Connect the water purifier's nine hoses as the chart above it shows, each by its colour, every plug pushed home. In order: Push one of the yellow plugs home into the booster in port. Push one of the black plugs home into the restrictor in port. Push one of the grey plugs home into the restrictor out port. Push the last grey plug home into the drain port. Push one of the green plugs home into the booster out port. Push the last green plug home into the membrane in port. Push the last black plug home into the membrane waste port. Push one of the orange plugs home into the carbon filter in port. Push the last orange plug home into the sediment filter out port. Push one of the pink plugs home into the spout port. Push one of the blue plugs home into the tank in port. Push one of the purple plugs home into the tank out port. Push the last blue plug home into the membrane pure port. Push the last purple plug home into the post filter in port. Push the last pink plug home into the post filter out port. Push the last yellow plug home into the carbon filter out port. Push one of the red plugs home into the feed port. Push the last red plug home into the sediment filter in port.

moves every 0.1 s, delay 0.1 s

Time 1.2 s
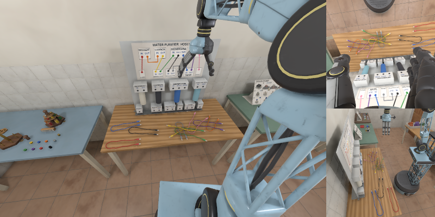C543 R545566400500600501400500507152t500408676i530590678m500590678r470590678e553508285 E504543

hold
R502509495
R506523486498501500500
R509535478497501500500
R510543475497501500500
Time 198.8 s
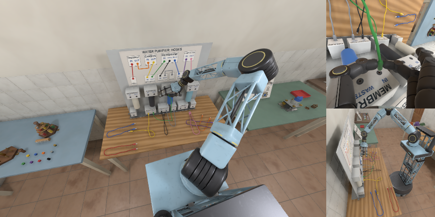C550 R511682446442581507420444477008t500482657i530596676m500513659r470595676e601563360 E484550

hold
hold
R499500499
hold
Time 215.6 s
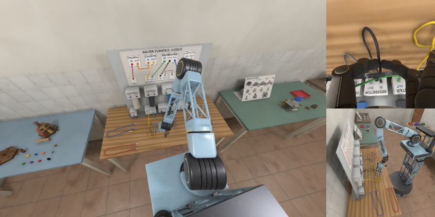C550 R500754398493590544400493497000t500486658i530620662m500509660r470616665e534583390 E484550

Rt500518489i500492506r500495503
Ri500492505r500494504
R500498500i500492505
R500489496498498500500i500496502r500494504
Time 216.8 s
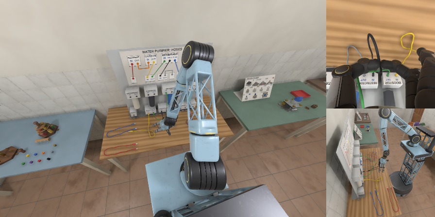C550 R502734388486593533403494475000t500486657i530598675m500509659r470602673e538559378 E484550

R506492489497481500500r500495502
R507494490498481499500
R507495491498481499500r500497501
R506497491498481500500
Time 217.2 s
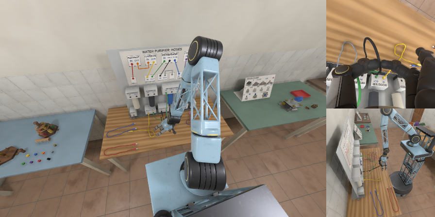C550 R504730384479595524415494448000t500487657i530595676m500509659r470596676e543553374 E484550

R506498491498481500500
R505500492499481500500
R504501493499482499500
R504502494499482499500
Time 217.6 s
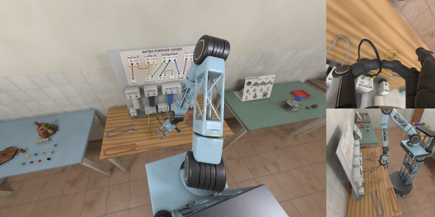C550 R506730380474595516433494426000t500487657i530595676m500509659r470595676e550552373 E484550

R504502495499481500500
R504503495499481500500
R503504495499482500500
R502506496499482500500
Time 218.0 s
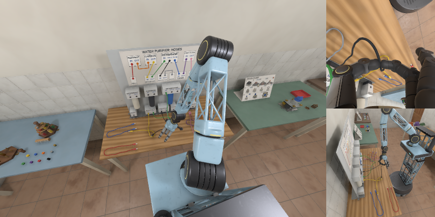C550 R508731377472596506457493410000t500487657i530595676m500509659r470595676e553553373 E484550

R502507497500481500500
R502507497500481500500
R502508498500482500500
R502509498500482500500
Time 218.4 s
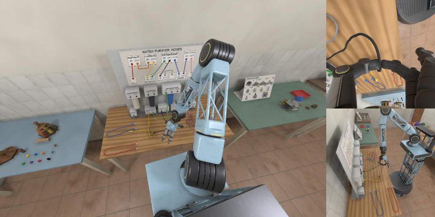C550 R509734376471596499481493402000t500487657i530595676m500509659r470595676e558556374 E484550

R503511498500481500500
R504513499500481501500
R506515499499482501500
R510521501500484500500
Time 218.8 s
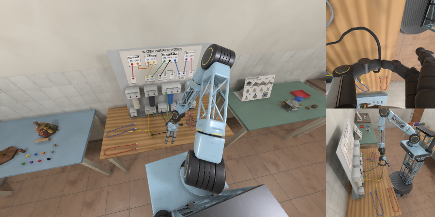C550 R511740375473596490513493401000t500488657i530595676m500509659r470595676e563562378 E484550

R514528502500488500500e514529512
R517532502500492500500e518533512
R520533503500495500500e516532511
R520532503500497500500e515531509
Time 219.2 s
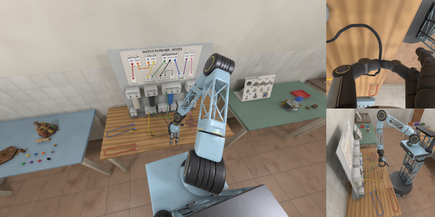C550 R517752375475596485530493405000t500488657i530595676m500509659r470595676e570575382 E484550

R517529503500498500500e514529507
R514525502501498499500e509523506
R512521502e504519505
R509519501e502516504
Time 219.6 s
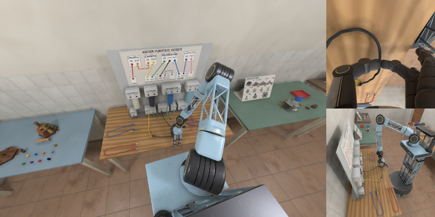C550 R524764377475596484533493406000t500488657i530595676m500509659r470595676e578589385 E484550

R508516502500500500500e500514504
R505510501e498508503
R502503501e496500502
Re497499501
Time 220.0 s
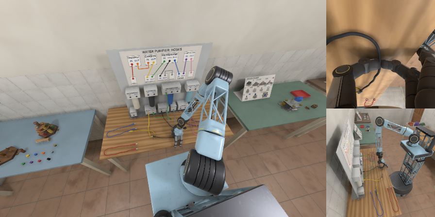C550 R527770377476596484533493406000t500488657i530597675m500509659r470595676e580595386 E484550

hold
hold
R503499499501496500500e508502497
R507499498501492500500e519504494
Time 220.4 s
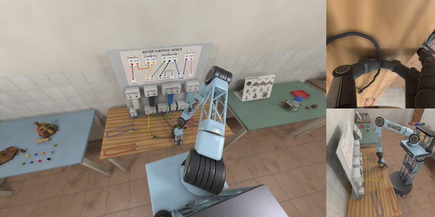C550 R527770377476596484534493406000t500488657i530597675m500509659r470595676e579595387 E484550

R511498498500489500500e527507491
R513499498500487500500e531508489
R513500498500486501500t500513492i500496502m500477485r500498501e527509490
R514501498500487501500t500512493m500478486e523508491
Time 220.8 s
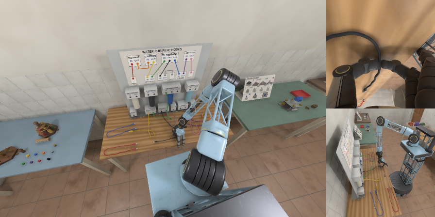C550 R532770376479596481550493413000t500488657i530597675m500509659r470595676e589597383 E484550

R512502500500490500500t500514491i500496502m500476483r500499500e520509492
R509503501500493500500t500516490i500496502m500473481
R505502501r500501500
hold
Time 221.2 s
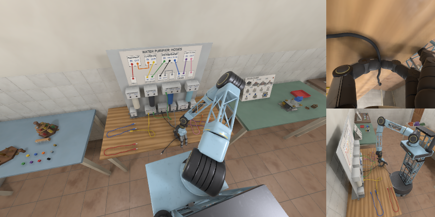C550 R537770375482596478560493420000t500488657i530600674m500509659r470593676e597600380 E484550

hold
hold
R500501501500498501500t500515490i500495502m500474481
Rt500509494i500503499m500482488r500508496
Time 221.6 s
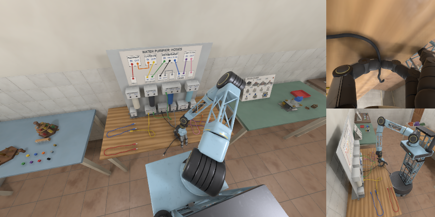C550 R537770375482596477560492420000t500488657i530600674m500509659r470595677e598600380 E484550

Rt500497499i500511493m500500497r500517491
Rt500489501i500513492m500512500r500528482
R500500500t500488502i500512493m500515501
Rt500488502i500514490m500515501r500512491
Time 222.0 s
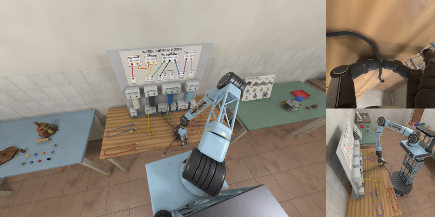C550 R537771375482596477561493421009t500482657i530611667m500514659r470616665e599601379 E484550

Rt500493501i500512491m500507501r500505495
Rt500498500i500506494m500501500
Ri500505496
Ri500505496
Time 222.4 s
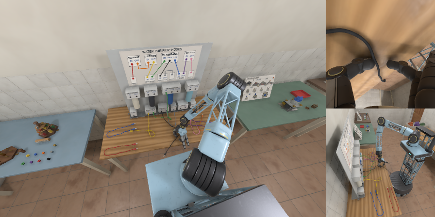C550 R537770375482596477561493421026t500474658i530621661m500524660r470623658e599601379 E484550

Rr500501499
Ri500503497
hold
R500498500
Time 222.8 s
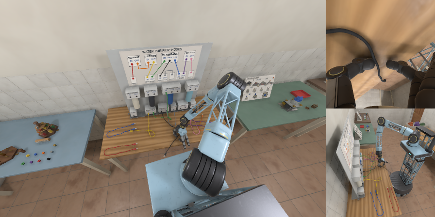C550 R537770375482596477561493421025t500475658i530624657m500523660r470624657e599601379 E484550

R501487502501499499500
R501477502501499497500
R495480495502497494500e470471507
R489489488504495491500e449474516
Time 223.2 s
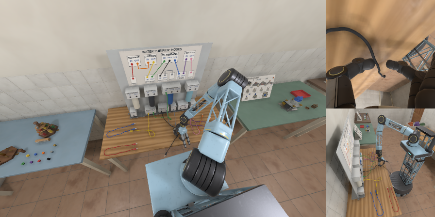C550 R537764376485596479562492422025t500475658i530625657m500523660r470624657e597595379 E484550

R486492485504495490500e440478518
R486492485504495489500e448484514
R487492484504495489500e461493510
R485494482506495490500e477504508
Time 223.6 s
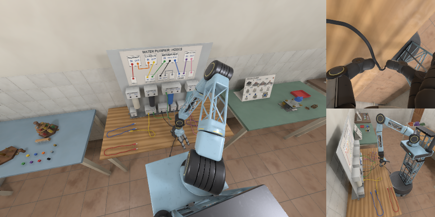C550 R532761370501599484566487426025t500475658i530625657m500523660r470624657e575586385 E484550

R482497480508494491500e490515509
R481499479510494492500e488524510
R480499478510495492500e476522513
R479499477511495492500e465526514
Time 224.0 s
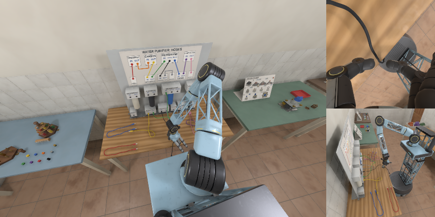C550 R524759361514599497570487430025t500475658i530625657m500523660r470625657e568591389 E484550

R478502474513494492500e457536516
R478504472515494493500e449545516
R478505471516494493500e438551514
R480508471516494495500e435556509
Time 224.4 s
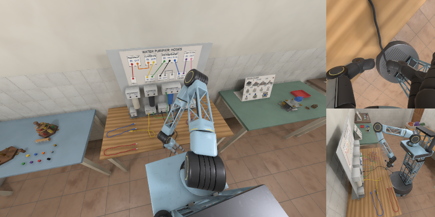C550 R515760351524595517575493434025t500475658i530625657m500523660r470625657e550605395 E484550

R483511472516494498500e437562502
R485513472516493500500e439565497
R487514472516492501500e437567490
R492514473513489507500e441557484
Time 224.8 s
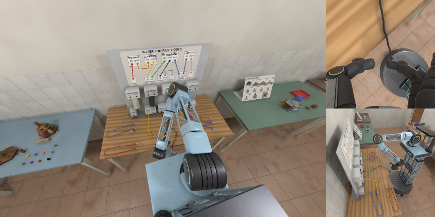C550 R507765339523588541581506442025t500475658i530625657m500523660r470625657e524630397 E484550

R498514475511486513500
R502515480508486514500
R503518491505489511500e467529485
R503518502502493507500e461508485
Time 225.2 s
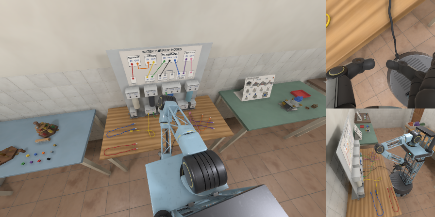C550 R505771331499583556587528460025t500475658i530625657m500523660r470625657e505652391 E484550

R501511504501496503500e473500491
Re490499497
R502500500
R501500500
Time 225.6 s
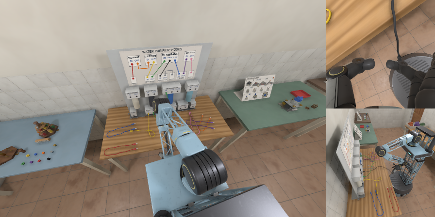C550 R505775332492582557587534465025t500475658i530625657m500523660r470625657e494655387 E484550

hold
hold
hold
hold
R501487498500501499500e478486495
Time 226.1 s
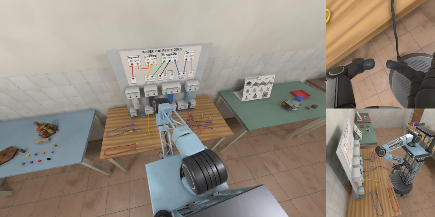C550 R505775332492582557587533465025t500475658i530625657m500523660r470625657e494654387 E484550

R501478496500502498500e457476487
R498489493500505492500e455480483
R497505491500510486500
R497514490500512483500
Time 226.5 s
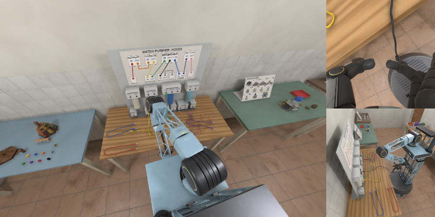C550 R505769331495582557588531463025t500475658i530625657m500523660r470625657e481648383 E484550

R497525488497513479500
R496536487494515476500e495517492
R496542488490515476500e506521498
R500544492484513476500e516520504
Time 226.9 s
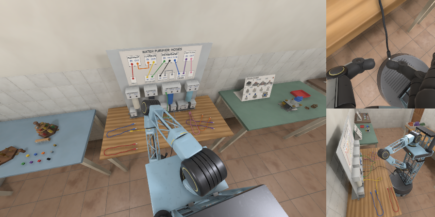C550 R505780325533580551583501444025t500475658i530625657m500523660r470625657e476652379 E484550

R505538498483510482500
R511527506489506491500
R512516509495503497500
hold
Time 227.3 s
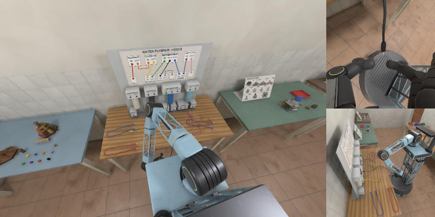C550 R508796324559575529570469436025t500475658i530625657m500523660r470625657e482659380 E484550

hold
hold
R500500500
R502500502499502499500
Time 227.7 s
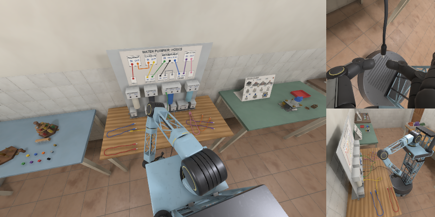C550 R509797325560575527570468436025t500475658i530625657m500523660r470625657e484659381 E484550

R504499504498505497500
R506498507496509496500e521496511
R508497508495512495500e528495514
R510498509495512495500e527496512
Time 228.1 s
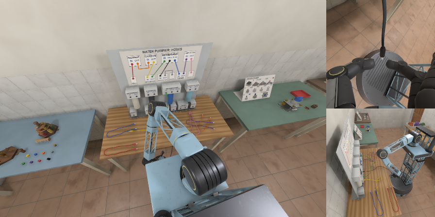C550 R511797327564574520563463432025t500475658i530625657m500523660r470625657e489658384 E484550

R510500509496510495500e524497510
R512502507497507497500
R513504506
R510504505
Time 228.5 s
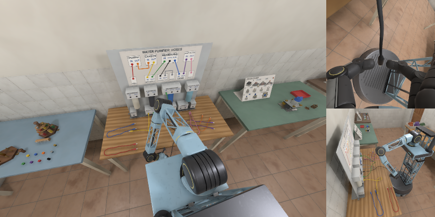C550 R515797330571570506551455426025t500475658i530625657m500523660r470625657e499657388 E484550

R504502502
hold
hold
Rt500503500m500497500
Rt500505500m500495500
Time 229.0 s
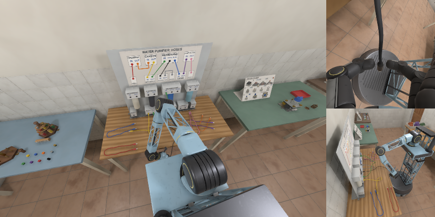C550 R518798331571570505550455426025t500475658i530625657m500523660r470625657e501657389 E484550

hold
R501500500t500504500m500495500
Rt500503500m500495500
Rt500503500m500495500
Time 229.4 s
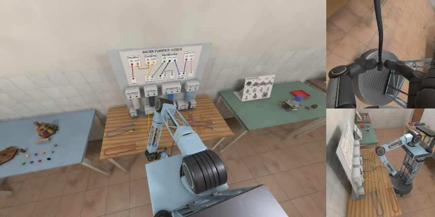C550 R518798331571570505550455426014t500480658i530625657m500517660r470625657e501657389 E484550

Rt500504500m500495500
Rt500502498i500499501m500495497r500499501
Rt500508494i500494505m500485491r500496504
Rt500514490i500493506m500476483r500493506
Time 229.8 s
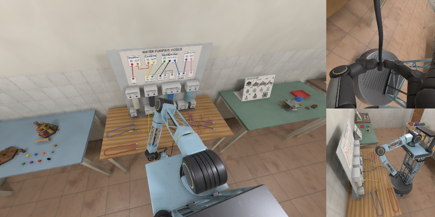C550 R518798331571570505550455426010t500481658i530624657m500514660r470624657e501657389 E484550

Rt500515490i500492506m500475483r500492506
Rt500516491i500492506m500475484r500492506
Rt500515492i500492506r500492506
Rt500515493i500492505r500492505
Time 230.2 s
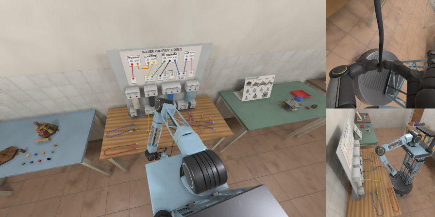C550 R518798331571570505550455426006t500483655i530615665m500513658r470615664e501657389 E484550

Ri500492505r500492505
R497497500i500492505r500492505
R492492499i500492505r500492505
R488489499i500492505r500492505e498494501
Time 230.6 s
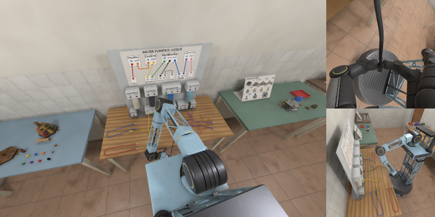C550 R517797331571570505550455426006t500483656i530605671m500513658r470606670e500657388 E484550

R487488499i500492504r500491504e496494500
R491491500
R496496500r500495502
Ri500497501
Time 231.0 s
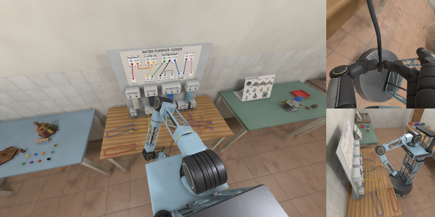C550 R513792331571570505550455426006t500483656i530597676m500513658r470596675e499653389 E484550

hold
hold
hold
R500498500
R499488499
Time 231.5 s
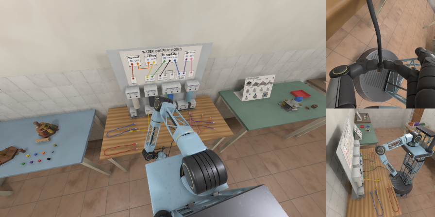C550 R513792331571570505550455426006t500483656i530594676m500513658r470595676e499653389 E484550

R498476498501499500500e497483502
R500465491504492501500e482478497
R503458486507484502500e467477491
R503452496509482504500e468467492
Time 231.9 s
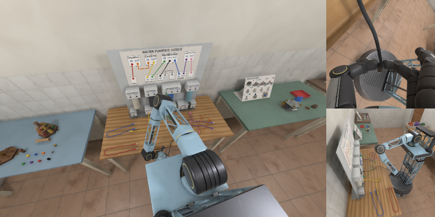C550 R512785330571570507552456426006t500483656i530594676m500513658r470595676e496647389 E484550

R502450513509485506500e480455496
R499455531507493507500
R495462544504501507500e530438512
R493466550502506506500e546437514
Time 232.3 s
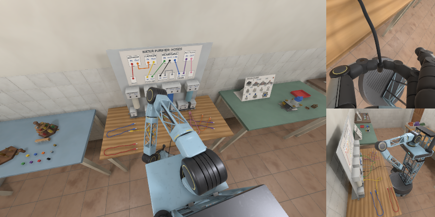C550 R512762334559574533571471436006t500483656i530594676m500513658r470595676e488627388 E484550

R494467551501509506500e550438509
R495468551500511507500e554438504
R497469551500513508500e558441500
R504470547500516510500e562447495
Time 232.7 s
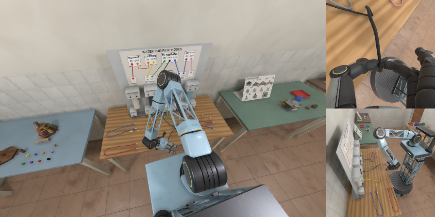C550 R510748356555579527565479427006t500484656i530594676m500513658r470595676e510600392 E484550

R510472541500519511500e567452492
R518475531499521512500e560452485
R527479518499524513500e546447478
R534481507499526514500e537445472
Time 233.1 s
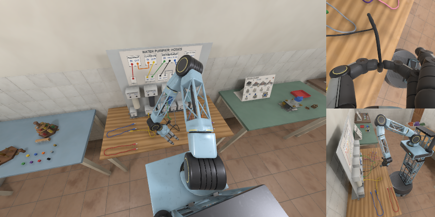C550 R514736373547587512545488412006t500484656i530594676m500513658r470595676e537577388 E484550

R536480501498528514500e533446467
R535479501497529514500e531451465
R528478505497527513500e530460467
R520477510497525512500e532469471
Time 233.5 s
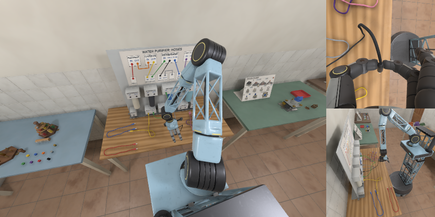C550 R526728375532595497513492401006t500484656i530594676m500513658r470595676e551554374 E484550

R513476515496524511500e535478475
R508475520496522510500e536485478
R504474523496521509500e534489480
R501473525496521510500e534493481
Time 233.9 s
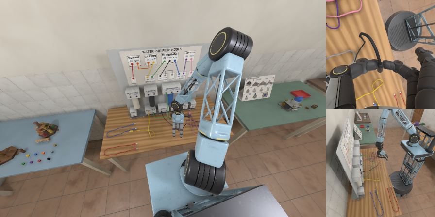C550 R534716381509598484474487404006t500484656i530594676m500513658r470595676e565543362 E484550

R498471529496522510500
R497471532496522510500
R495469537497524512500
R492467542497526513500
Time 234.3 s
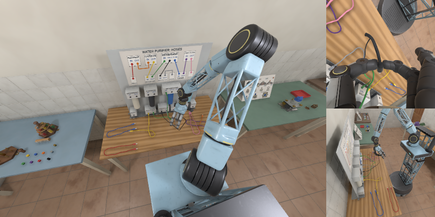C550 R534703394489597480448477418006t500483656i530594676m500513658r470595676e579541354 E484550

R491467546497528514500
R490470549498529515500
R490476552499529515500
R491481554500529515500
